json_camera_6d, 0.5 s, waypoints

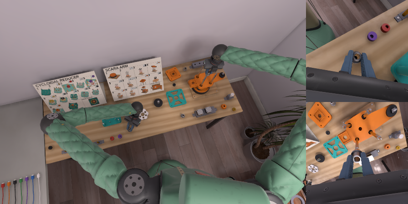R 367 -198 1144, 0 35 94, 100 0 0, 20. L -175 201 1300, -31 78 55, -86 -47 18, 20. Base. Camera 1329, 0 -35 -94
{"right": {"position": [0.367, -0.198, 1.144], "rotation": [-0.001, -0.938, 0.346, 1.000, -0.001, 0.001], "gripper": 0.020}, "left": {"position": [-0.175, 0.201, 1.300], "rotation": [-0.397, 0.420, -0.816, -0.865, -0.470, 0.178], "gripper": 0.020}, "base": [0.000, 0.000, 0.000]}

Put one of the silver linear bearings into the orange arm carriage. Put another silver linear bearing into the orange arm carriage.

{"right": {"position": [0.367, -0.194, 1.157], "rotation": [-0.002, -0.935, 0.355, 1.000, 0.000, 0.005], "gripper": 0.000}, "left": {"position": [-0.175, 0.201, 1.300], "rotation": [-0.396, 0.420, -0.816, -0.864, -0.470, 0.178], "gripper": 0.000}, "base": [0.000, 0.000, 0.000]}
